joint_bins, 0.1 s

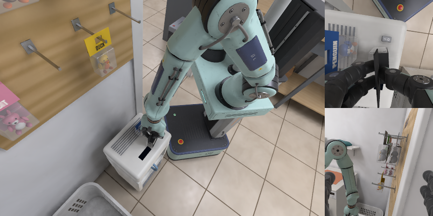R joints 6 -33 -3 132 50 72 -35, 377 -142 1424, 55 83 -7, 83 -55 8, 152, tips 0 -92 177, 15 90 178, -15 90 178. L joints -16 43 -28 127 -9 13 -36, 462 260 792, 0 0 -100, -84 55 0, 0, tips 0 9 176, 15 -10 177, -15 -10 177. Torso joints 527. Camera 540 574 1553, -17 -52 -84, -98 15 11

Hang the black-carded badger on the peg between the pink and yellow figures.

128 128 128 128 128 128 128 255 128 128 128 128 128 128 128 128 128 126 129 124 126 139 130 141 0 128 128 128 128 128 128 128 128 128 128
